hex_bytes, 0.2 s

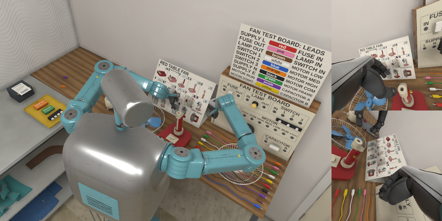R 285 1038 1000, 17 99 5, -26 0 97, 7, tips 16 34 124, 21 56 125, 5 55 125. L 74 1009 1050, 33 94 -3, -11 0 -99, 42, tips 15 -18 124, 21 -76 125, 4 -76 125. Base. Camera 1281, 2 71 70, 100 -2 0

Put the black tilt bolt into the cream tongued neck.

800800800800800800FFF8008008008008008008008008008008008008008008008EA80080080080080080080080080078179B79F
